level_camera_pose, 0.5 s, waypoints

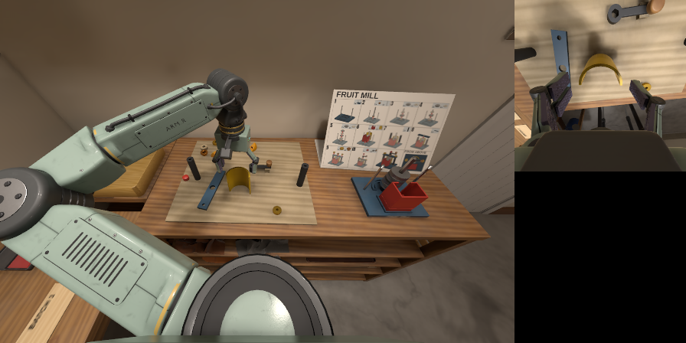R -63 404 372, 0 100 0, 99 0 -15, 97. Base. Head 0 49. Camera 1338, 0 75 66, 100 0 0
R484601343500600500599500485097 B500500500 E500500

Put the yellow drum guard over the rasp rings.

R484608343500600500599500485097
